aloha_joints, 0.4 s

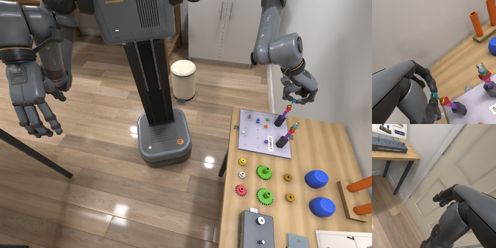R joints 14 28 -3 144 25 -115 29, 459 -244 278, 0 0 -100, 100 0 0, 96, tips 17 -13 122, 29 106 124, 6 107 125, -18 107 121. L joints -2 89 -17 118 43 -84 104, 474 512 157, -4 3 -100, -37 -93 -1, 2, tips 17 -32 107, 25 -56 109, 6 -45 63, -13 -42 57. Torso joints 683. Base. Camera 826 41 639, -57 11 -81, 21 98 -2
[-0.032, 1.550, -0.289, 2.064, 0.746, -1.471, 1.810, 0.02, 0.017, -0.032, 0.107, 0.025, -0.056, 0.109, 0.006, -0.045, 0.063, -0.013, -0.042, 0.057, 0.252, 0.494, -0.052, 2.510, 0.436, -2.009, 0.514, 1.00, 0.017, -0.013, 0.122, 0.029, 0.106, 0.124, 0.006, 0.107, 0.125, -0.018, 0.107, 0.121, 0.683, 0.000, 0.000, 0.000]

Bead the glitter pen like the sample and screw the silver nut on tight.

[-0.029, 1.532, -0.311, 2.056, 0.721, -1.464, 1.817, 0.00, 0.018, -0.036, 0.105, 0.025, -0.052, 0.107, 0.006, -0.045, 0.063, -0.013, -0.041, 0.057, 0.252, 0.494, -0.052, 2.510, 0.436, -2.009, 0.514, 1.00, 0.017, -0.013, 0.122, 0.029, 0.106, 0.124, 0.006, 0.107, 0.125, -0.018, 0.107, 0.121, 0.683, 0.000, 0.000, 0.000]
